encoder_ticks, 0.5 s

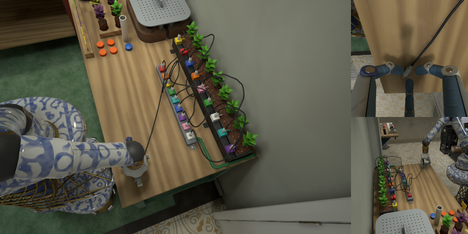R joints 73 38 47 122 134 -40 -142, 375 -218 33, -1 0 -100, 84 -55 -1, 26, tips 0 -21 132, 18 10 133, -18 11 132. Torso joints 505. Base. Camera 379 -404 929, 23 36 -90, 93 -35 9
2880,2484,2579,3433,3576,1594,436,26,0,-21,132,18,10,133,-18,11,132,505,0,0,2048

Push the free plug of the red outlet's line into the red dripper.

2833,2542,2527,3408,3522,1623,480,27,0,-21,132,18,10,133,-18,11,132,505,0,0,2048
